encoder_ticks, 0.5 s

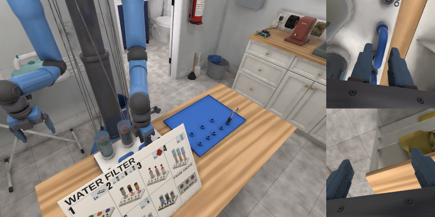R joints 25 -7 120 0 -113 -25, 352 -343 148, 0 0 -100, 0 100 0, 94. L joints -21 21 73 -2 -90 -59, 552 45 88, 8 1 -100, 98 18 8, 28. Torso joints 843. Base. Camera 973 -104 727, -63 35 -70, 47 88 2
2334,1968,3412,2047,766,1763,94,1810,2290,2882,2023,1019,1377,28,843,0,0,2048

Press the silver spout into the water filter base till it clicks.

2333,1967,3413,2047,766,1764,94,1886,2277,2989,2020,912,1290,37,843,0,0,2048
